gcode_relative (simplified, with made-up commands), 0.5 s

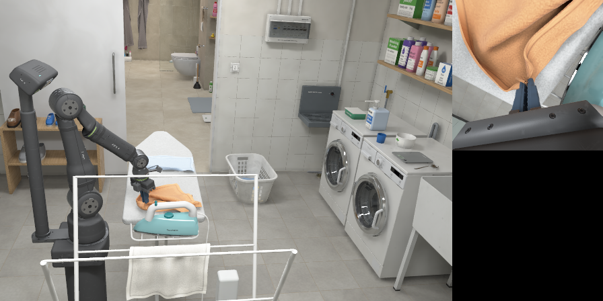R 263 133 935, 12 12 -98, 71 -71 0, 4. Camera 296 -1569 1928, 17 90 -39, 98 -16 7

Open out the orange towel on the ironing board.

G91 G1 X0.7 Y-0.2 Z-0.2 A0.0 B0.0 C-0.1 S41.9
